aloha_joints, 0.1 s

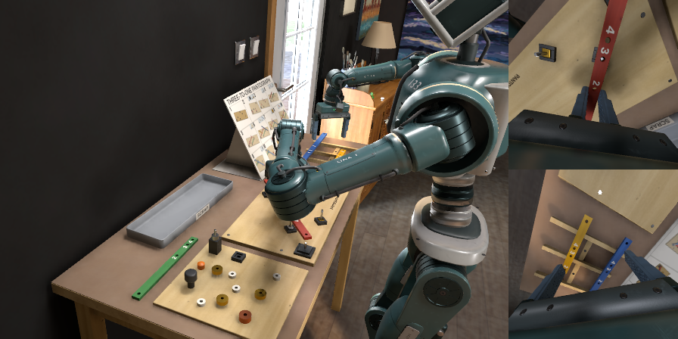R joints 78 80 -89 110 -96 80 -100, 389 -399 104, 1 0 -100, 76 65 0, 110. L joints 61 28 -77 107 65 -96 24, 398 74 62, 1 0 -100, 77 63 1, 19. Torso joints 493. Base. Camera 102 1058 642, 33 -84 -43, -92 -39 4
[1.069, 0.487, -1.344, 1.865, 1.135, -1.674, 0.421, 0.17, 1.360, 1.394, -1.559, 1.914, -1.677, 1.395, -1.743, 1.00, 0.493, 0.000, 0.000, 0.000]

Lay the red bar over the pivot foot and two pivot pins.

[1.060, 0.485, -1.350, 1.858, 1.124, -1.664, 0.417, 0.00, 1.360, 1.394, -1.559, 1.914, -1.677, 1.395, -1.743, 1.00, 0.493, 0.000, 0.000, 0.000]
